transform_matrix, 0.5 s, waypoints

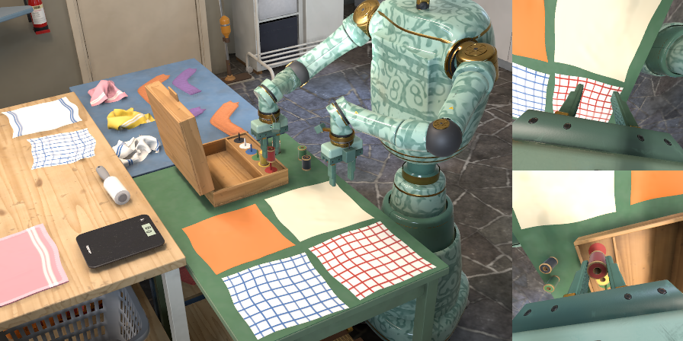R 484 -176 918, 2 0 -100, 100 0 2, 30. L 418 142 969, -1 0 -100, -100 -1 1, 51. Base. Camera 1296 1447 1966, -36 -77 -52, -89 45 -5
right matrix: -0.002 1.000 0.018 0.484 1.000 0.002 0.002 -0.176 0.002 0.018 -1.000 0.918; gripper: 0.030
left matrix: 0.009 -1.000 -0.010 0.418 -1.000 -0.009 0.001 0.142 -0.002 0.010 -1.000 0.969; gripper: 0.051
base: 0.000 0.000 0.000

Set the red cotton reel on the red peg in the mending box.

right matrix: -0.002 1.000 0.018 0.483 1.000 0.002 0.003 -0.176 0.003 0.018 -1.000 0.905; gripper: 0.020
left matrix: 0.010 -1.000 -0.010 0.418 -1.000 -0.010 0.002 0.142 -0.002 0.010 -1.000 0.969
